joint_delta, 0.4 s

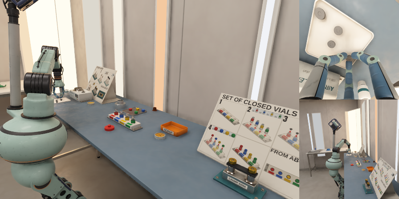R joints -59 59 56 -7 62 -21, 327 573 26, -1 0 -100, 12 99 0, 13, tips 0 -14 146, 13 7 146, -13 7 146. Torso joints 286. Base. Camera -399 -1100 491, 72 63 -28, 66 -75 2

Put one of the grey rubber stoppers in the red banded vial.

R504418553502528523487t500508495i488494493m511494494 B500500500
